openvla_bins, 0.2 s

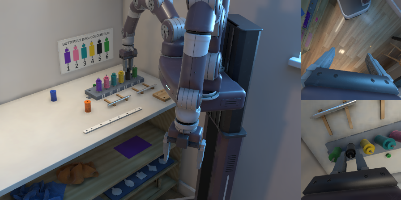R -135 -188 1989, -4 87 49, -76 29 -58, 30. L 101 188 1045, -3 87 49, 95 18 -26, 94. Base. Camera 1704, 4 -88 -48

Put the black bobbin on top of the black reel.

128 127 128 128 128 128 94 128 128 128 128 128 128 255 128 128 128
